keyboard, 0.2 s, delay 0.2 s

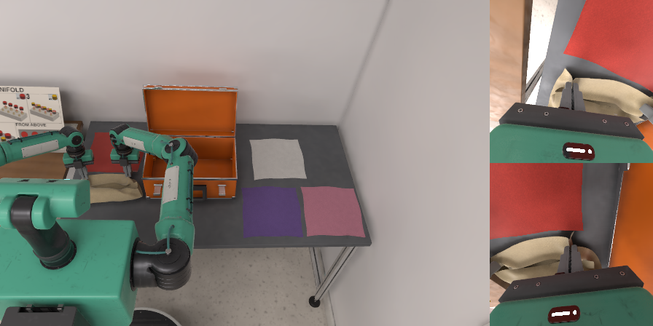R -415 1290 977, 1 98 -20, 100 1 5, 2. L -597 1293 954, 6 98 -21, 96 0 26, 2. Base. Camera 1329, 6 77 64, 100 -8 0

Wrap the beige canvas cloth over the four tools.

R> d2 r9 s7 i2 q1 z3 L> d2 r7 s7 i2 e1 j1 z3
